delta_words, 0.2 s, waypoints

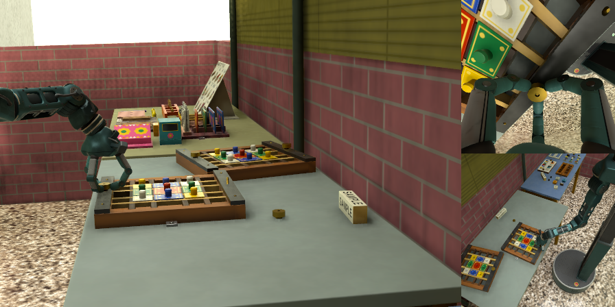R -326 391 1603, 0 100 0, -97 0 -25, 27, tips 0 -22 137, 19 11 136, -19 11 136. Base. Camera 438, -1 19 98, 100 3 0

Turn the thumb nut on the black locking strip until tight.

R left 1 near 1 ccw 13 close 9t500505495i493496494m507496494 B500500500
